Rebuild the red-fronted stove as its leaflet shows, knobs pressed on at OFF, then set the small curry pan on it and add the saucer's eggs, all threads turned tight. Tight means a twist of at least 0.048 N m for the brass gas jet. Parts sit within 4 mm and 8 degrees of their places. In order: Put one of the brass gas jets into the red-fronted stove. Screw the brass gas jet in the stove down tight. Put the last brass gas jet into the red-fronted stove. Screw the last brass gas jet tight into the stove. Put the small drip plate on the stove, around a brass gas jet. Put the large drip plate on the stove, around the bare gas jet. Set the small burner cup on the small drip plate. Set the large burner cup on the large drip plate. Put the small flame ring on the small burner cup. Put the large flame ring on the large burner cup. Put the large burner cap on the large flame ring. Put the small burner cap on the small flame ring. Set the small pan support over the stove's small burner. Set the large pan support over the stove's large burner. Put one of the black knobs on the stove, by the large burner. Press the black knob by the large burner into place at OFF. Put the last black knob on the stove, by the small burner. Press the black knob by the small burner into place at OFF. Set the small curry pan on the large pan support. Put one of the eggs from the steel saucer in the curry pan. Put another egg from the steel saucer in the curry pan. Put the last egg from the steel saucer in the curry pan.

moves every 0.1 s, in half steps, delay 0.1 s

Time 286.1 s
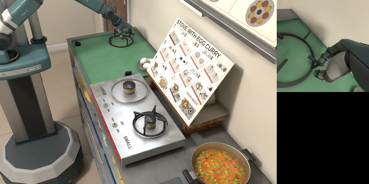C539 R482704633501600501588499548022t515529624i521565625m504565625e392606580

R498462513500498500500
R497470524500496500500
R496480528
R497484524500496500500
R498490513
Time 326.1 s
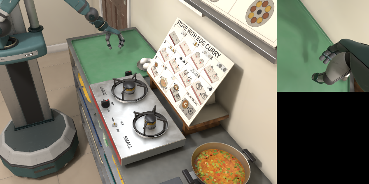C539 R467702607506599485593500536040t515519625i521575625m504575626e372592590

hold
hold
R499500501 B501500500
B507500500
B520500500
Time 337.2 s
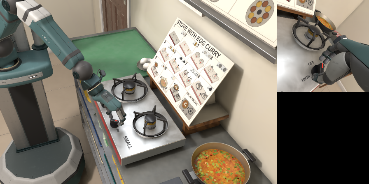C539 R479695447512599503576493436040t515519625i522574625m504575626e388595501

R505500490518528484500
R503502489515526484500
R498502489515526484500
R493502490518528484500
R489500491518528484500
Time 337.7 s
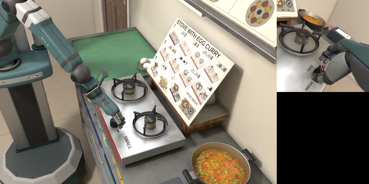C539 R480695446526596513560494420040t515519625i522574625m504575626e388596500

R482502492517528483500
R478502490512522487500
R477504486509516492500
R482502486504508496500
R491500492501504499500
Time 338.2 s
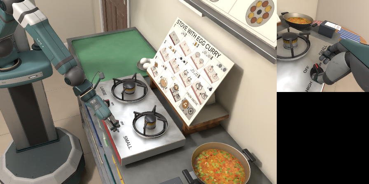C539 R477696443542589518540499408040t515519625i522574625m504575626e385594499

hold
hold
hold
hold
hold
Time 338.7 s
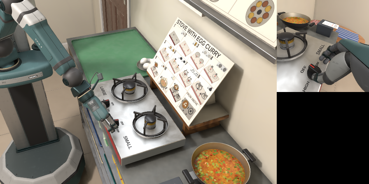C539 R476696442543588518537500407040t515519625i522574625m504575626e385594499

hold
R500500497
hold
hold
hold
R505496517496496496500t500506500i500496500m500494500
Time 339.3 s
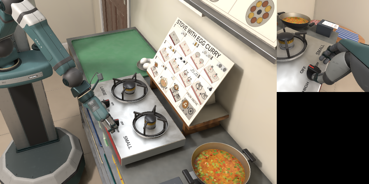C539 R476696442543588517537500407040t515519625i522574625m504575626e385594498

R508494530493494493500
R507498526496496493500t500506500i500496500m500494500
R504504510t500505500i500496500m500495500
Rt500504500i500496500
Ri500496500
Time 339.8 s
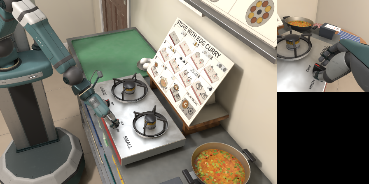C539 R477695446546587516539496408029t515525625i521570625m504568626e385593500

R499500501t500504499m500498499
Rt500504500i500496500m500495500
Rt499504500i500496500m500495500
Rt499503500i500496500m500495500
Rt500504500i500496500m500494500
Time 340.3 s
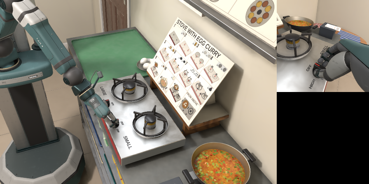C539 R477696446547587516539496408016t515531624i521563625m504562626e385594500

Rt500504500i500495500m500495500
Rt500504500i499500500m500495500
Rt501505498i499497499m500498499
Rt501513495i499492497m500496497
Rt502519492i500487495m501494496
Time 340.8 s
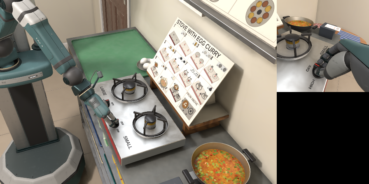C539 R477695446547587516539496408010t515534625i521561626m504557626e385593500

Rt502518493
Rt501515495i499490496
Rt501511497i499492498m500494498
hold
Rt501512496
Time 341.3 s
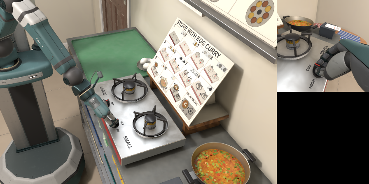C539 R477696446546587516539496408008t515535624i521559625m505558625e385594500

R500500500497498500500
R501500501493494501500
R500498503489490502500
hold
hold
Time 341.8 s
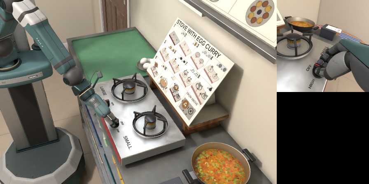C539 R477696446546588514542493409008t515535624i521559625m504558626e385593500

hold
R500504500496498498500
R501510501
R500514503496498498500
R500518503t501514495i499491496m500494497
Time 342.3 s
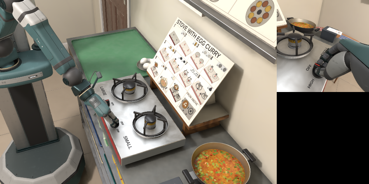C539 R477696446545588512544489411008t515535624i521559626m504558626e385594500

R499522501t501515495i499489496m500493497
R500524500t501517494i499488495
R499524501t502517494
hold
hold
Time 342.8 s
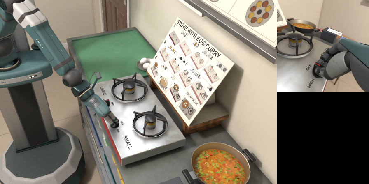C539 R477696446547588511545487412007t516536624i521559625m504557625e386594500

R501518501t501514496i500491497m500495498
R500512500t501511497i500493498
R500506500t500509497i500494498m500496499
R500500500t500507498i499495498m500497499
R501494499t500506498
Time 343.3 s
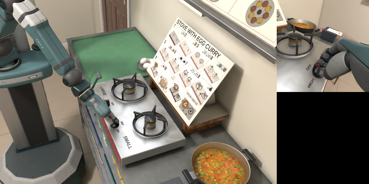C539 R477696446546588511545488411008t515536624i521560625m504558625e385594500

R501490499i500495499
Rt501503499i500497499m500498499
Rt501504499
Rt502505499
Rt502506498
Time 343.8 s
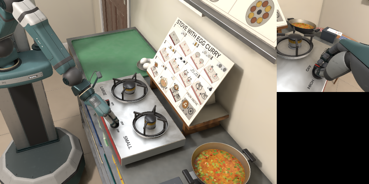C539 R477695446546588512545488411010t514534624i521559625m504558625e385593500

hold
Ri500499500
Rt502506499
hold
Rt501504499
Rt500501500i500499500m500499500
Rt500499500i500501500m500501500
Rt500497500i500504500m500503500
Rt500496500i500505500m500505500
Rt500497499
Rt500498500m500505500
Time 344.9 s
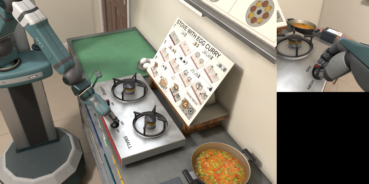C539 R477695446546588511545488411015t515531624i521562625m504561625e385593501

Ri500501500
Ri500501500
Rt501499500
hold
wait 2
R500478500
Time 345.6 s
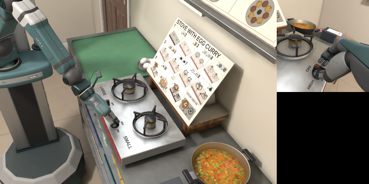C539 R477695446546588511545488411022t515528624i521565625m504566625e385593500

R501456501503500500500
R508446515
R518450529506498500500t500496500i500504500m500504500
R537456553520502504500
R551464572536510511500
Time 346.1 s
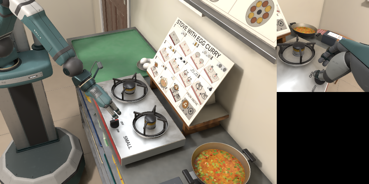C539 R480685450545588515545492411026t515526624i521567625m504568625e381590504

R557474578553522517500
R554484575560536525500
R550490571559544530500
R547492571555548534500
R548492572547552538500
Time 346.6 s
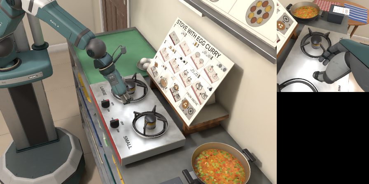C539 R493679469538581544517540410030t515524624i521569625m504570625e389593508

R550492576540552542500
R552492579530546543500
R552492582521536538500
R547492576511522528500
R538494563505506514500
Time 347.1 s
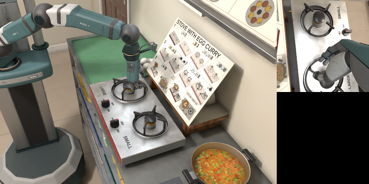C539 R505677489531579552466561428030t515524624i521569625m504570625e409613510

R525496540
R510498518
hold
hold
hold
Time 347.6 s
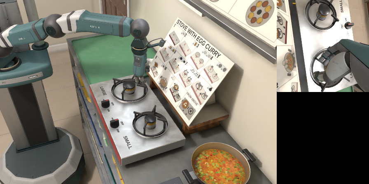C539 R510676496528580553463560429030t515524624i521569625m504570625e416625512

B503500500
B509500500
R500500497 B517500500
B525500500
B533500500
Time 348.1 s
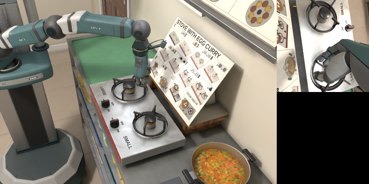C539 R511676492528580553463560429030t515524624i521569625m504570625e417625509

B540500500
B548500500
B554500500
B560500500
B564500500
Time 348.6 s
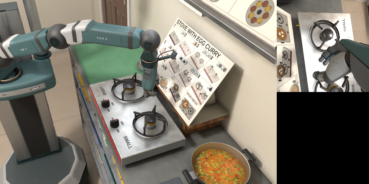C539 R520676471528580553463560429030t515524624i521569625m504570625e426625489

B569500501
B572500501
B575500501
B576500500
B576500500
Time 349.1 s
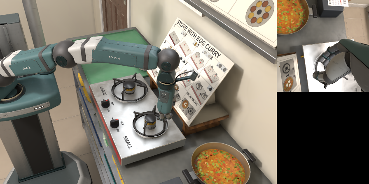C539 R534676437528580553463560429030t515524624i521569625m504570625e439625457

B575500500
B574500501
B572500501
B569500501
B565500500
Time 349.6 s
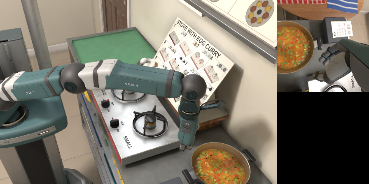C539 R548676402528580553463560429030t515524624i521569625m504570625e453625422

B560500500
B554500500
B548500500
B541500500
B534500501
